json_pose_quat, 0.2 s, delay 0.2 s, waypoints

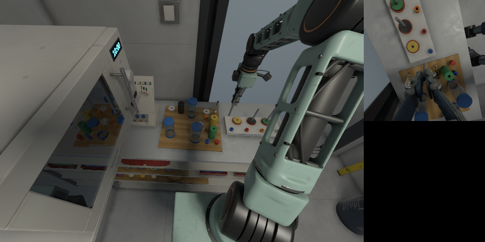R 541 -100 227, -1 1 -100, -100 6 1, 8. Base. Camera -6 139 760, 61 3 -79, 5 -100 0
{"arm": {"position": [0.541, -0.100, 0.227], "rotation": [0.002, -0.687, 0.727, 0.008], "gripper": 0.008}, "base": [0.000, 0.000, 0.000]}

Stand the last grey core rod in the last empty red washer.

{"arm": {"position": [0.568, -0.165, 0.178], "rotation": [0.002, -0.687, 0.727, 0.004], "gripper": 0.000}, "base": [0.000, 0.000, -0.001]}
